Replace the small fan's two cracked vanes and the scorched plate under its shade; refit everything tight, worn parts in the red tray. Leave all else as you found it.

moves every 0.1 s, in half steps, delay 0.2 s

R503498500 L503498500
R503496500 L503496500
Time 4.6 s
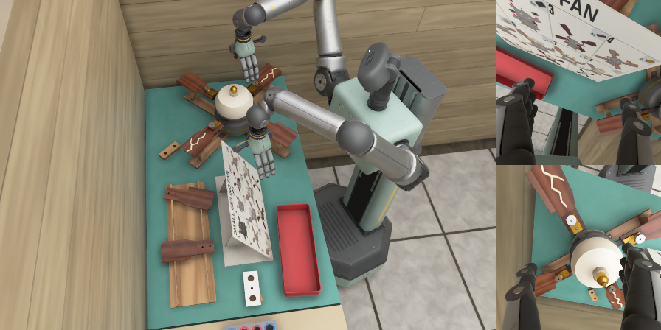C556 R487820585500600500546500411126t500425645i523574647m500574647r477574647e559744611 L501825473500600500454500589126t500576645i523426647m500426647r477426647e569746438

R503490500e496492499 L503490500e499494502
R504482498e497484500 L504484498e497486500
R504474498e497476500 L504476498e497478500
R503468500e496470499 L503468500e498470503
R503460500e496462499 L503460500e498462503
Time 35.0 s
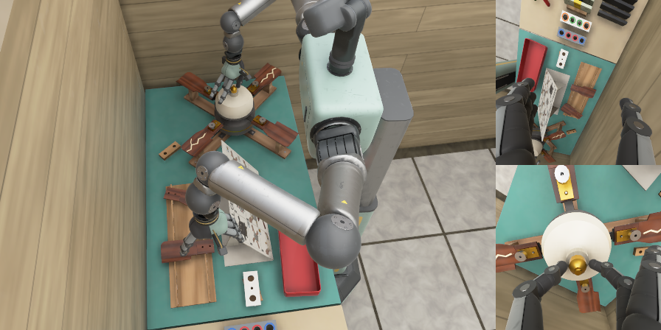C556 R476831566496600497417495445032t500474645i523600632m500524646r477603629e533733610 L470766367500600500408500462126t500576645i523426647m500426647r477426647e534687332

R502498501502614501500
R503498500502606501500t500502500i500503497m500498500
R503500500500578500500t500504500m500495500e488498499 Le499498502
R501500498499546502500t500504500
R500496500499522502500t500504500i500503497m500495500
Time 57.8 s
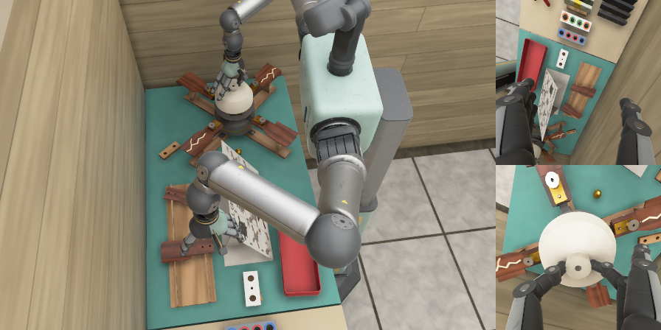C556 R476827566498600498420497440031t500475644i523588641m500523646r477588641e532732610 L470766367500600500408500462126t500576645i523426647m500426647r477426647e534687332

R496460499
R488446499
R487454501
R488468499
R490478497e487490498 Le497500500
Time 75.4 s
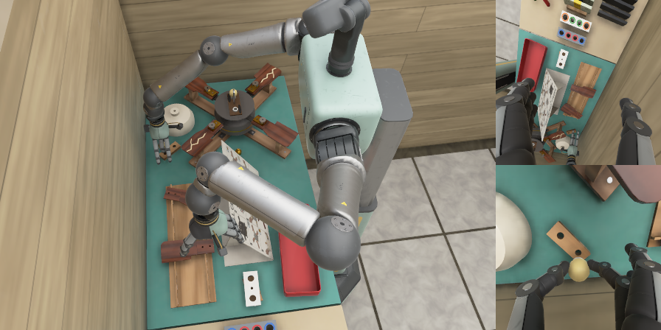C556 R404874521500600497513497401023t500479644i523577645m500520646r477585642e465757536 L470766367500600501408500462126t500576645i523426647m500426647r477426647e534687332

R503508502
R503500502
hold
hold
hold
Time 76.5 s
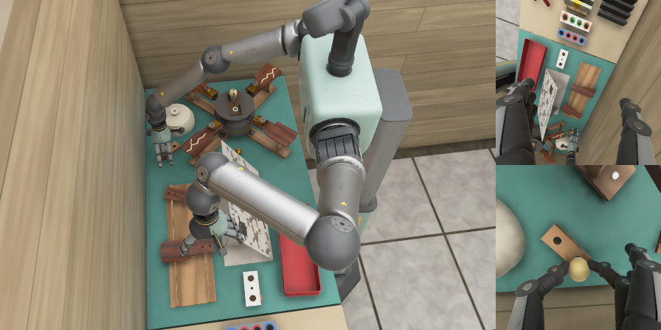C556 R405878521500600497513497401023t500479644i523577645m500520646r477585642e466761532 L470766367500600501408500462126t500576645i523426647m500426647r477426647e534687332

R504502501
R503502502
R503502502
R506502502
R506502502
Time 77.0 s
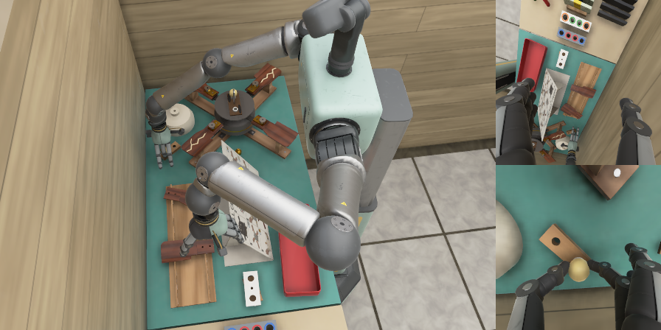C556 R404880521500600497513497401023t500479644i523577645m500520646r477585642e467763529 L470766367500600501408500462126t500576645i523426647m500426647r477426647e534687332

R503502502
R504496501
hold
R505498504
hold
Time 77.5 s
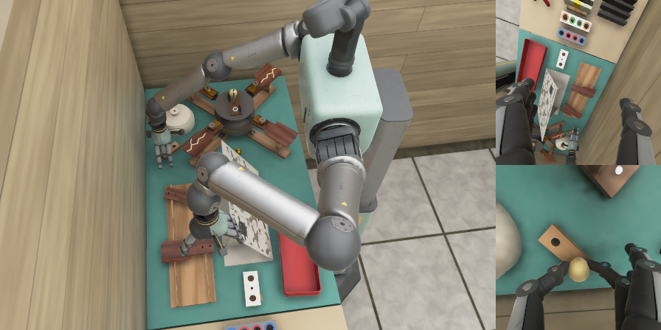C556 R405880521500600497513497401023t500479644i523577645m500520646r477585642e467764529 L470766367500600501408500462126t500576645i523426647m500426647r477426647e534687332

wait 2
Rt500521491m500467483
Rt500509497m500485495
Rt500499500m500500501
Rm500501500
hold
Rt500499500
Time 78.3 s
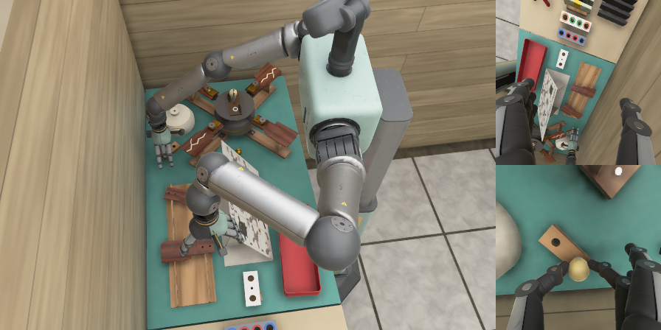C556 R405880521500600497513497401027t500477644i523577645m500522646r477585642e467764529 L470766367500600501408500462126t500576645i523426647m500426647r477426647e534687332

Rt500498500m500501500
Rt500494500i500506497m500506500r500504497
Rt500492500i500514493m500507500r500509494
R504496501t500494500i500514492m500505500r500510493
Rt500497500i500513491r500511492
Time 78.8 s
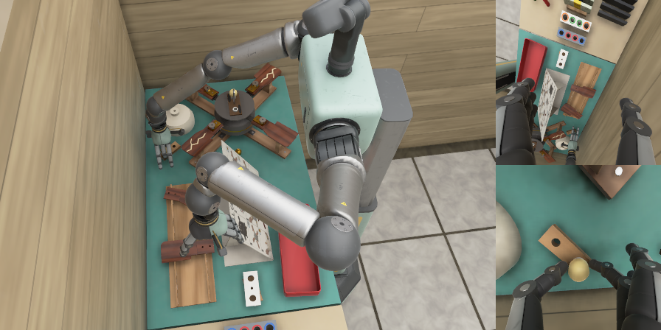C556 R405880521500600497513497401037t500472644i523583643m500527646r477588640e467764529 L470766367500600501408500462126t500576645i523426647m500426647r477426647e534687332

Ri500513491r500509493
Rt500500501i500510492r500507494
Ri500506495r500504496
Ri500502498
Ri500502498r500502498
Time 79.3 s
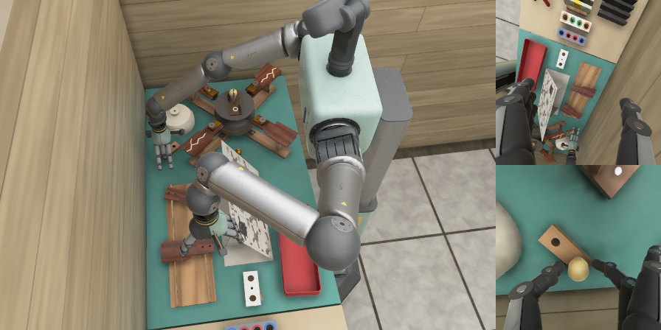C556 R404880521500600497513497401042t500469645i523599632m500529646r477601631e467764529 L470766367500600501408500462126t500576645i523426647m500426647r477426647e534687332

R506490502
R506480502
R506464505
R506446505i500503498
R508428513498504499500
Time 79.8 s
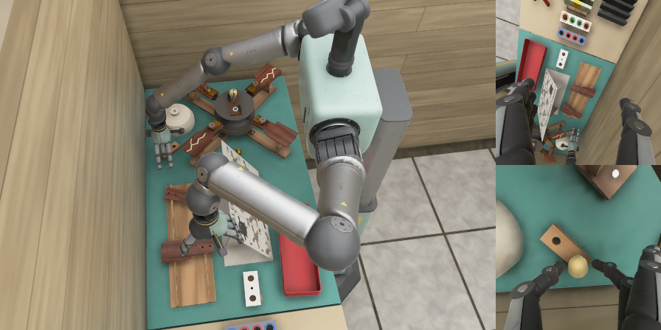C556 R405876521500600497513497401042t500469645i523598633m500529646r477602629e466759534 L470766367500600501408500462126t500576645i523426647m500426647r477426647e534687332

R515416521498510499500i500504496
R525408540500520500500i500503497
R537408558500530500500
R548410577498540499500
R559412586498548499500e552446609
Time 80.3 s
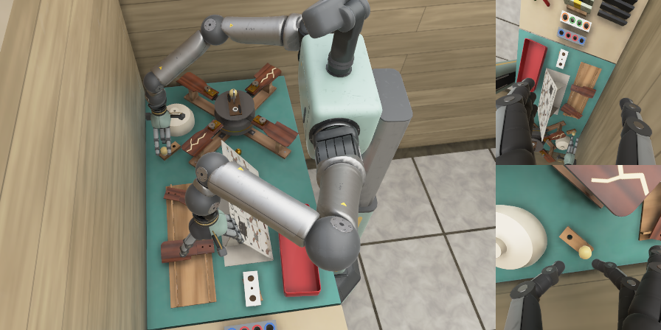C556 R409854529499600497498497400042t500469645i523602630m500529646r477602629e468742558 L470766367500600501408500462126t500576645i523426647m500426647r477426647e534687332

R567424588498552499500e560454602
R574436583498554499500
R580458577500554497500
R582474571500554500500
R587490565500554500500
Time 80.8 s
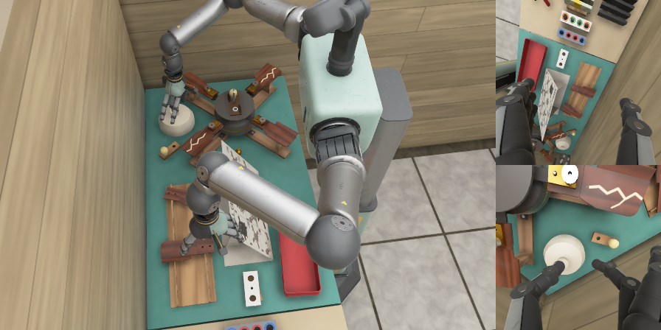C556 R426835552498600497452496412042t500469645i523602629m500529646r477602629e486731587 L470766367500600501408500462126t500576645i523426647m500426647r477426647e534687332

R591496558498554499500
R597500553498554499500
R601500545500554500500
R604500538500554500500
R605500532500554500500
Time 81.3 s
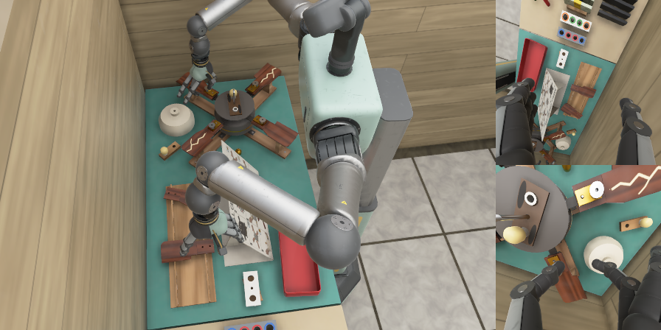C556 R448834567497600498418496443042t500469645i523602629m500529646r477602629e506732601 L470766367500600501408500462126t500576645i523426647m500426647r477426647e534687332

R595504522498546499500
R583508515498538499500
R560510509500528500500
R539510504501518498500
R519506501501508498500
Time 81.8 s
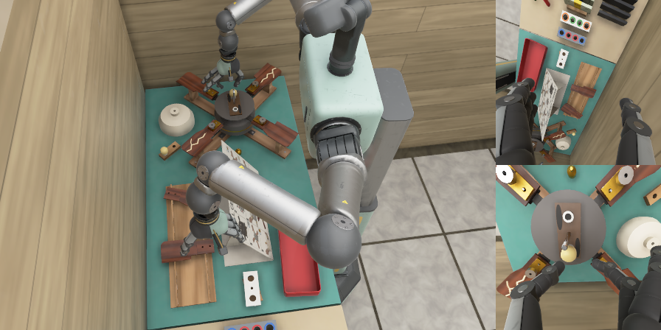C556 R472835574496600499402496483042t500469645i523602629m500529646r477602629e530732610 L470766367500600500408500462126t500576645i523426647m500426647r477426647e534687332

hold
R503500500
hold
hold
hold
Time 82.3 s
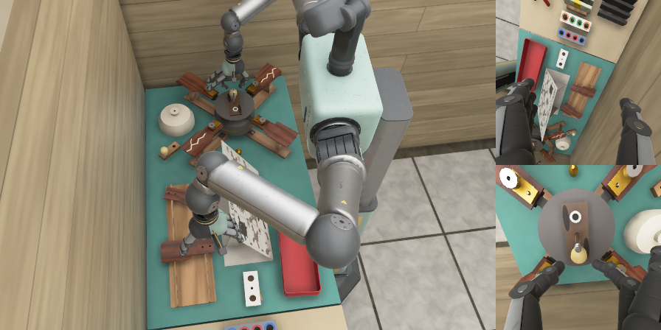C556 R476836575497600500401497488042t500469645i523602629m500529646r477602629e534732610 L470766367500600500408500462126t500576645i523426647m500426647r477426647e534687332

R501498498
R500500497
hold
hold
hold
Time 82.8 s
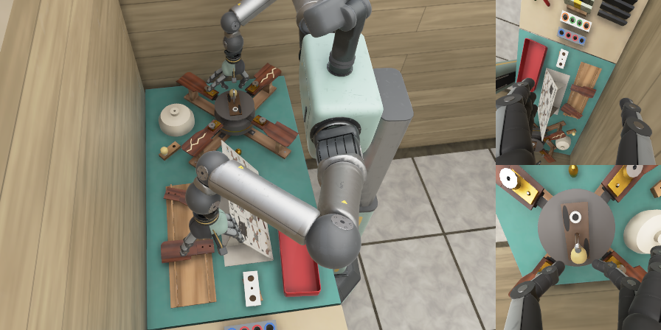C556 R476836575497600500401497488042t500469645i523602629m500529646r477602629e534732610 L470766367500600500408500462126t500576645i523426647m500426647r477426647e534687332

R502514501
R499530502
R499538502
R502536501t500502500m500499501
R503528500t500506500m500496501
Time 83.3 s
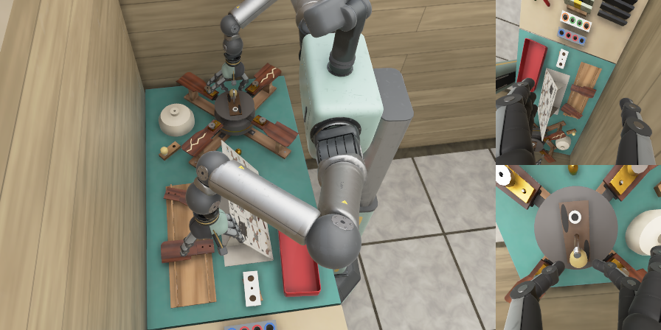C556 R475842575497600500401497488042t500469645i523602629m500529646r477602629e531733610 L470766367500600500408500462126t500576645i523426647m500426647r477426647e534687332

R503518500t500509500m500492500
Rt500506500m500494500
Rt500506500m500494500
R501498498t500505499m500492498
Rt500517494i500496504m500474490r500497503
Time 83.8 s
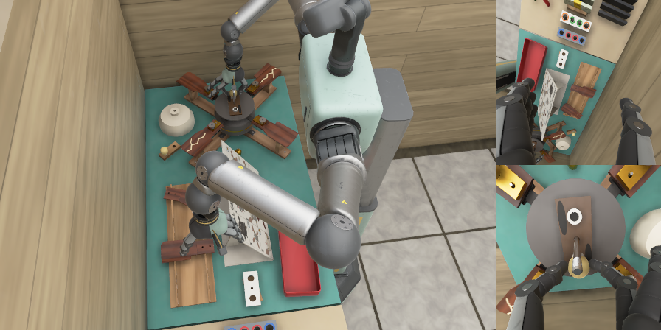C556 R475847575497600500401497488030t500476645i523602629m500524647r477602629e529734610 L470766367500600500408500462126t500576645i523426647m500426647r477426647e534687332

Rt500526488i500494505m500461479r500494505
Rt500526488i500494505r500494505
R503496500t500525489i500494505m500465482r500494505
R503490500t500524490i500494505m500466483r500494505
R503482500t500523490i500493505r500493505
R501476498r500493505
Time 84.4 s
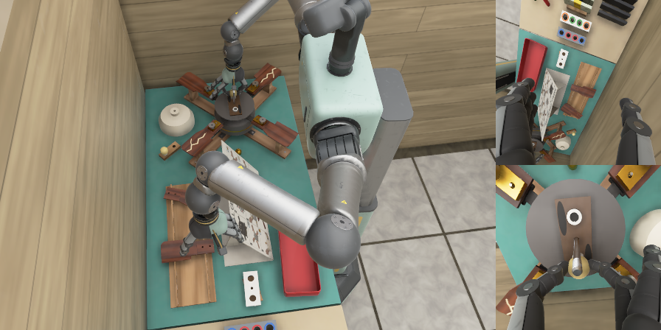C556 R475847575497600500401497488025t500478645i523596635m500521646r477596635e529734610 L470766367500600500408500462126t500576645i523426647m500426647r477426647e534687332

R503478500m500467484r500493504
R503482500i500496502r500493504
R503482500t500522491i500495503
R501482498i500495503r500495503
R500484500i500495503r500495502
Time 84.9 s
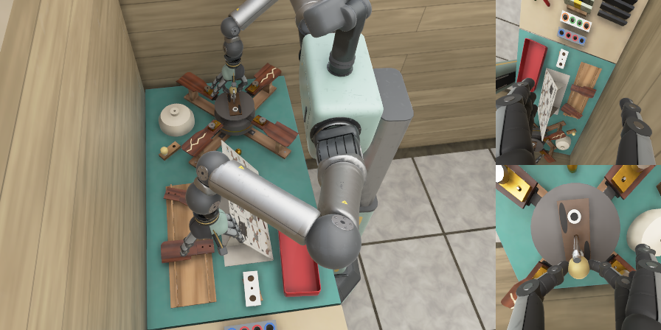C556 R475842575496600500401496488025t500478645i523587641m500521646r477585642e532733610 L470766367500600500408500462126t500576645i523426647m500426647r477426647e534687332

R502488501
hold
Ri500499500r500498501
hold
R500500500
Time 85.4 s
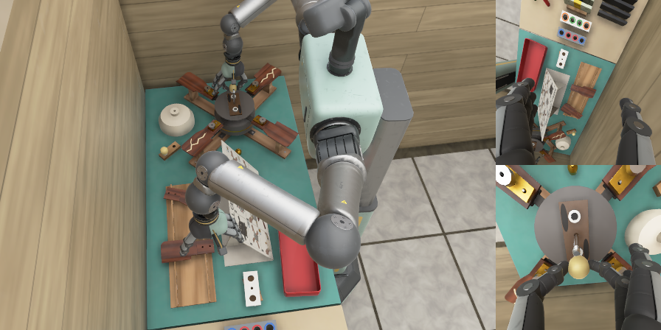C556 R475839575497600500401497488025t500478645i523582644m500521646r477580644e532733610 L470766367500600500408500462126t500576645i523426647m500426647r477426647e534687332

R491498499i500498501
R478498496500502500500
R453496493e453498491
R430496491500504500500e430498484
R412498486500506500500e414496475
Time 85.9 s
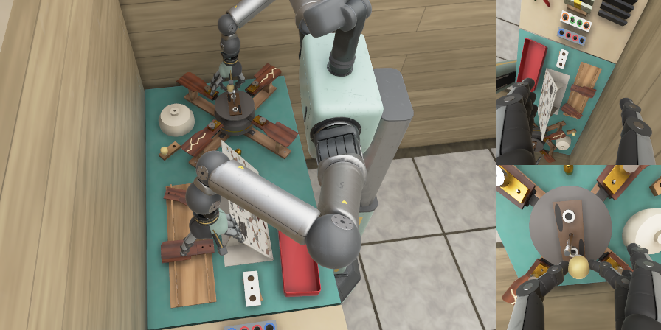C556 R471839575497600500401497489025t500478645i523580645m500521646r477578645e530733610 L470766367500600500408500462126t500576645i523426647m500426647r477426647e534687332

R400502478500506500500
R397510465502506501500
R403522457502506501500
R409532449502506501500
R413542443500508503500
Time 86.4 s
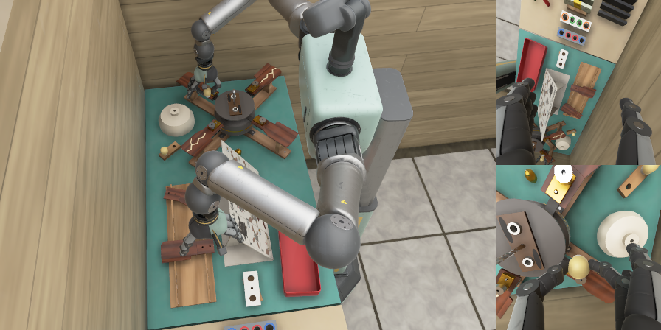C556 R443842567497600500400497495025t500478645i523579645m500521646r477578645e502734599 L470766367500600500408500462126t500576645i523426647m500426647r477426647e534687332

R420552433500508503500
R425560426502506501500e415538409
R432560417500506500500e419540400
R437554410500506503500
R451544418500506503500
